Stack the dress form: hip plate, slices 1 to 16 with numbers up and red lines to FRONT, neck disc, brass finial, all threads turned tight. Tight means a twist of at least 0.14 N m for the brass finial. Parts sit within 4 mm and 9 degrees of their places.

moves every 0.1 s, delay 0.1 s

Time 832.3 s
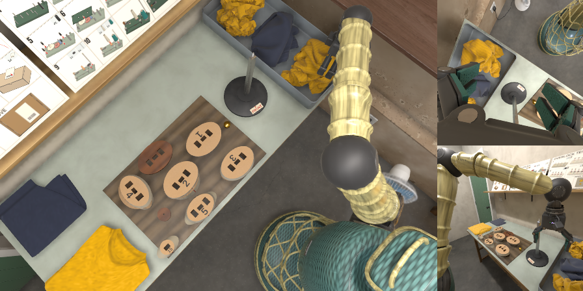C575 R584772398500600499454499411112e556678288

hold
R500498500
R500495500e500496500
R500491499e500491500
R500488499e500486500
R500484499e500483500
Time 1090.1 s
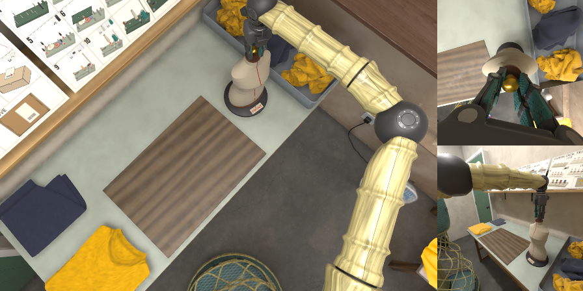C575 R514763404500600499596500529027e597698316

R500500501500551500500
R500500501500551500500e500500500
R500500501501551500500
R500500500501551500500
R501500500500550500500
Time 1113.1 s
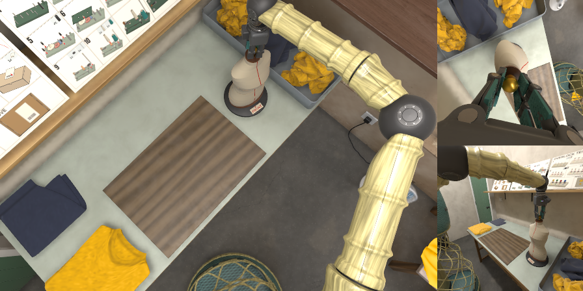C575 R514764404500600500505500400026e593685314

R497501499500535500500
R497501499500524500500
R497501499500512500500
hold
hold
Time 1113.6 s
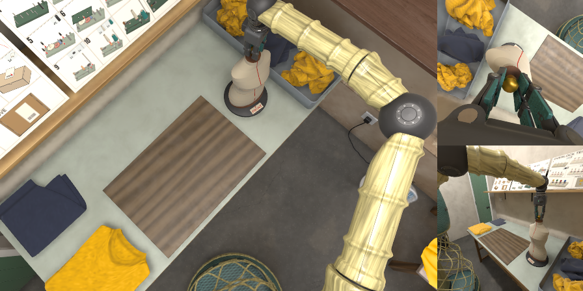C575 R514764404500600500451500413026e592683314

R498501499500500500514
R497500499
hold
R499499499
R502499499500498500500
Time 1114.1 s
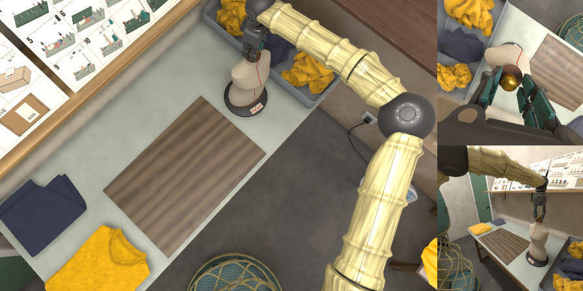C575 R513764404500600500450500413041e591683314

R502499499500490500500
R500499499500480500500
R499499500500467500500
R499499500500457500500
R500500499500452500500e504511502
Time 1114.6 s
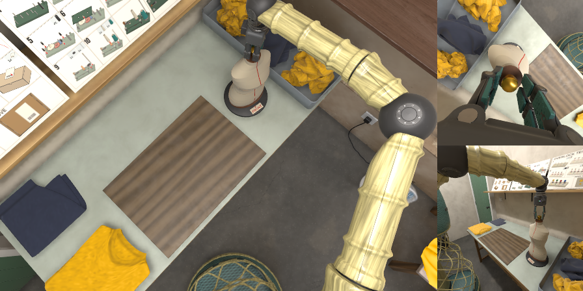C575 R514764404500600500478500402041e592684314

R500500499500450500500
R499500499500449500500
R498500500500448500500
R498499499500448500500
R499499499500449500500
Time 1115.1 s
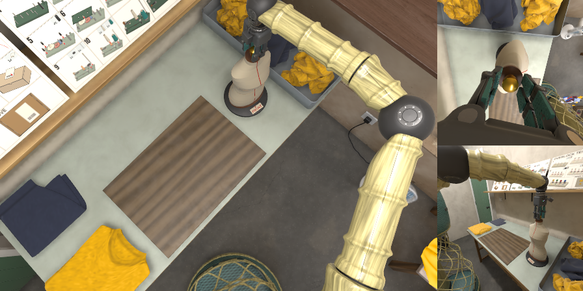C575 R514764404500600500559500419041e594688315

R500499499500449500500
R500500500500449500500
R500500500500449500500
R499499499500449500500
R499499499500449500500e502508501
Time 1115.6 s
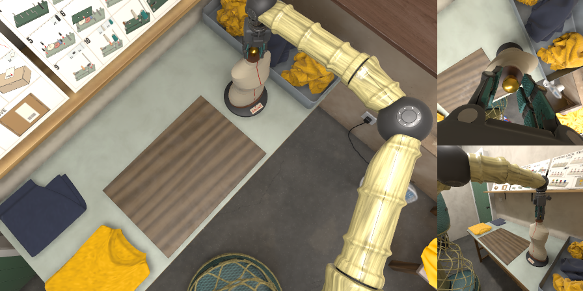C575 R514764404500600500599500514041e594691315

R500499499500449500500
R500500500500448500500
R499500500500448500500
R499499499500449500500
R499499499500449500500
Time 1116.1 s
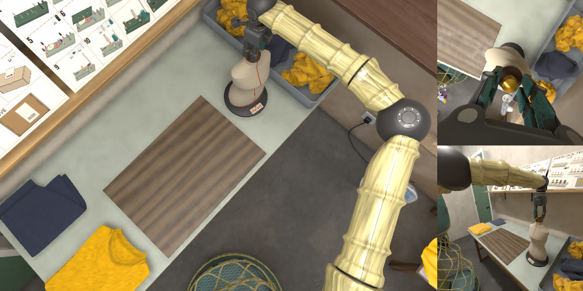C575 R514764404500600500543500590041e595694315

R500499499500449500500
R500499499500449500500
R500500499500449500500
R499500499500448500500e501507501
R499499500500448500500
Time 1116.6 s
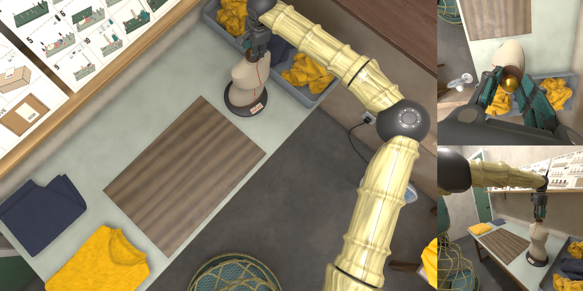C575 R514764404500600500450500586041e596696316

R500499500500449500500
R500500499500451499500
R499500499500455500500
R499499499500465500500
R500499500500476500500
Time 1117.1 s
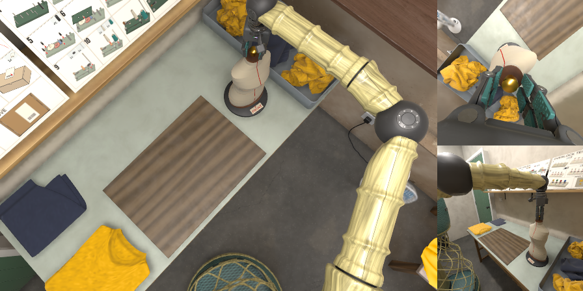C575 R514764404500600500401500510041e596698316

R500499499500488500500
R499500499
hold
hold
R499499499500500500460
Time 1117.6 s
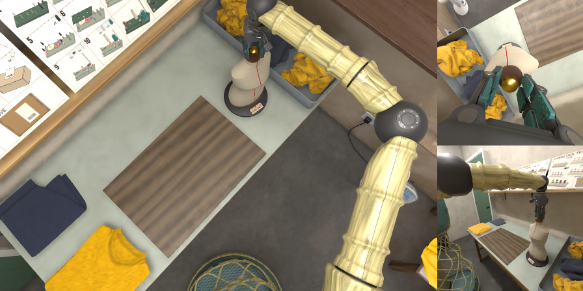C575 R514764404500600500401500488041e596698316

R500499499500501500500
R500499499500510500500
R499499499500520500500
R499500499500533500500e500500500
R499500499500544500500
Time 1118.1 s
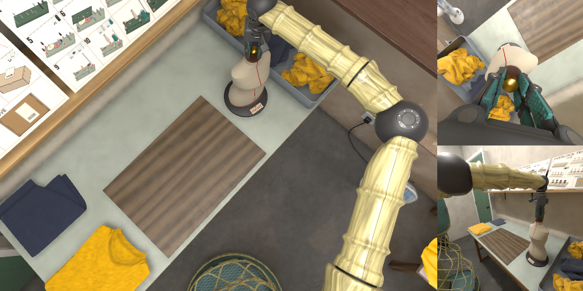C575 R514764404500600500400500509027e596698316

R499500499500549500500
R499501499500551500500
R499501499500551500500
R499501499500551500500e500499500
R499501499500552500500
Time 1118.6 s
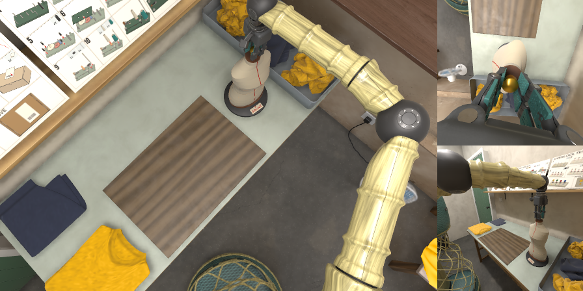C575 R514764404500600500449500586027e596696316

R499501499500552500500
R498501499500552500500
R498501499500552500500
R498501499500552500500
R498501499500552500500
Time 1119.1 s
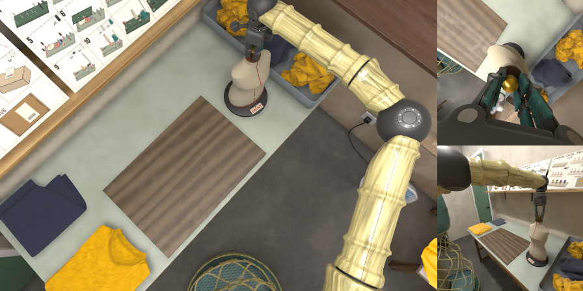C575 R514764404500600500544500590027e596694315

R498501499500552500500e499498500
R498501499500551500500
R498501499500551500500
R498501499500552500500
R498501499500552500500
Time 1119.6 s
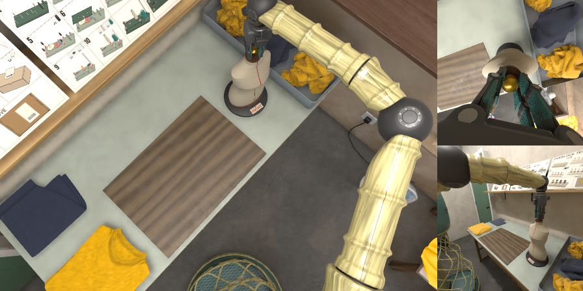C575 R514764404500600500599500513026e595691315

R498501499500552500500
R498501499500552500500
R498501499500551500500e499496499
R498501499500551500500
R498501499500549500500
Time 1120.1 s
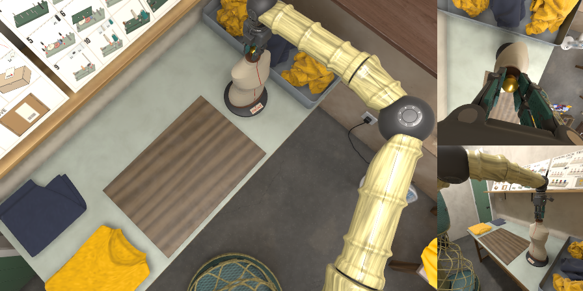C575 R514764404500600500565500424026e594688315

R498501499500541500500
R498501499500533500500
R498501499500527500500
R498501499500523500500
R498501499500521500500e500500500
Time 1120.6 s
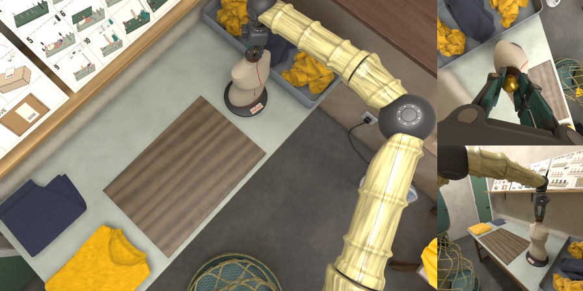C575 R514764404500600500508500400026e593685314

R498501499500521500500
R498501499500522500500
R498501499500522500500
R498501499500520500500
R498501499500517500500
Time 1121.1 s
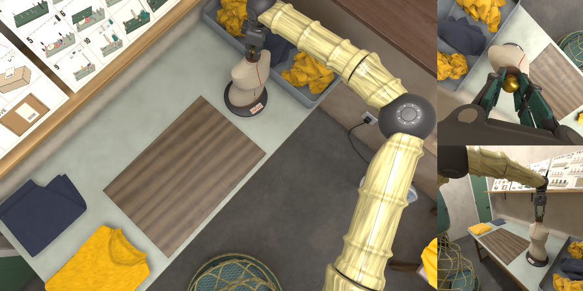C575 R514764404500600500465500406027e592684314

R498500499500511500500
hold
hold
R498500499500501501533
hold
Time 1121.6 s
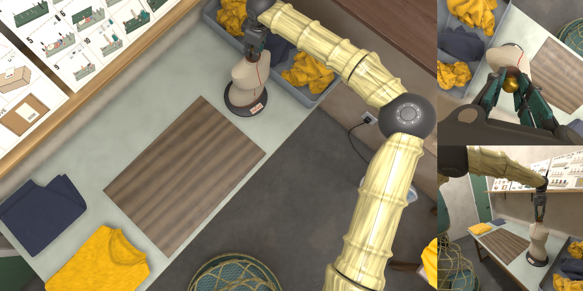C575 R514764404500600500454500411027e592683314

hold
hold
R500498499
R500493499
R500486499
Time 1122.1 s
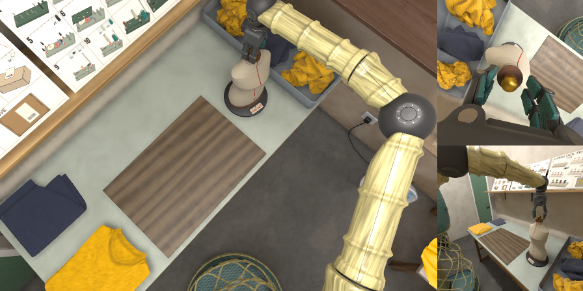C575 R514764404500600500454500411060e592683314

R500476499500499500500
R499468497500497499500
R499464488500492499500
R497465477500487500500
R498475464500485500500
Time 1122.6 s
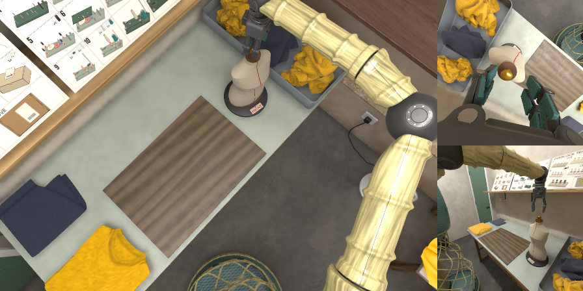C575 R514749400500600500461500408060e594678312

R498488456500484500500e529496486
R499495457500486500500e528501487
R498497463499489500500
R498497473499493500500
R499498482
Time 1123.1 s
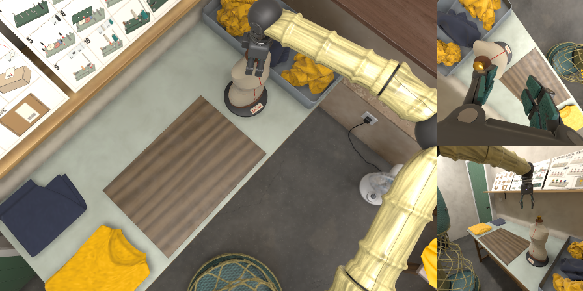C575 R514743380500600501485501401060e607675305

R499499490
hold
hold
hold
hold
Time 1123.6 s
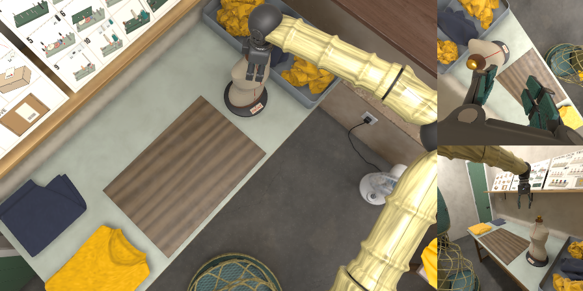C575 R514743376500600500486500401060e610674303

hold
hold
hold
hold
R499500499
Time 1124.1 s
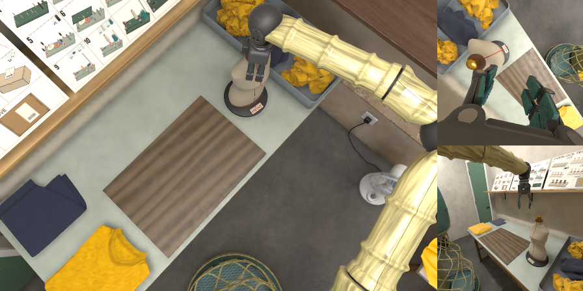C575 R514743376500600500486500401060e610674303

hold
hold
hold
hold
hold
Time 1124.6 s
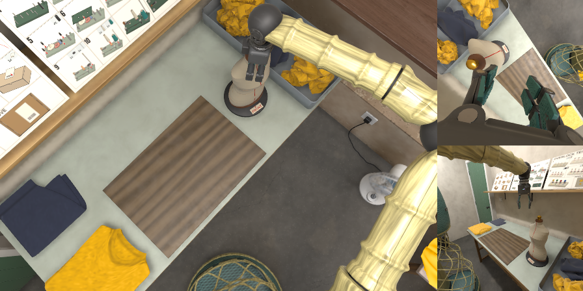C575 R513743376500600500486500401060e610674303

done
